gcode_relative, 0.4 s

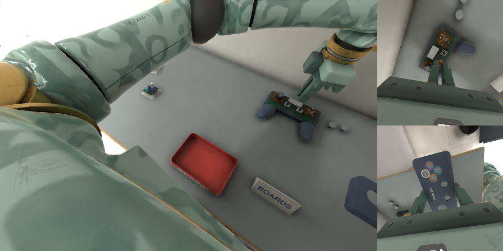R 385 -206 106, -1 1 -100, -100 -8 1, 65. L 576 16 76, 2 0 -100, -91 -42 -2, 9. Base. Head 42 58. Camera 151 46 397, 39 36 -85, 67 -74 0

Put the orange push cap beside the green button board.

T1 G91 G1 X0.0 Y0.0 Z0.0 A0.0 B0.0 C0.0 S54.7
T2 G91 G1 X-46.9 Y78.5 Z-1.4 A-0.2 B0.2 C-3.1 S8.0
